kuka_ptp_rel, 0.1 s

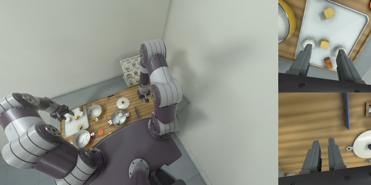R joints 10 24 33 117 2 6 -10, 337 -237 161, 0 0 -100, 4 100 0, 18. L joints 22 41 33 73 1 35 -17, 469 356 150, -2 -1 -100, -11 99 -1, 52. Torso joints 826. Base. Camera 5 -31 887, 47 -24 -85, -45 -89 0

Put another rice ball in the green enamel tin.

R: PTP_REL {A1 0.01, A2 -0.02, A3 0.02, A4 0.02, A5 0.08, A6 -0.02, A7 -0.10}
L: PTP_REL {A1 1.41, A2 4.97, A3 -2.12, A4 -4.74, A5 0.20, A6 1.71, A7 1.50}
